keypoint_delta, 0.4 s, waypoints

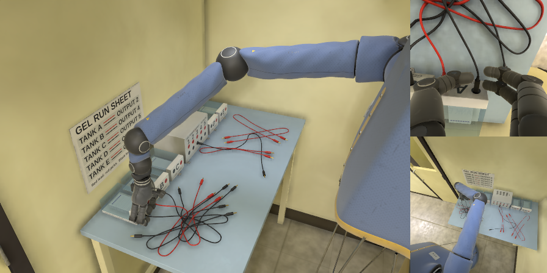R -247 975 910, -4 100 1, -35 0 -94, 17, tips 0 -21 159, 15 19 160, -15 19 160. Base. Camera 1016, -1 55 83, 100 2 0

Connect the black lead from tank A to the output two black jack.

R508476505500499505501499495t500499500i500500500m500500500
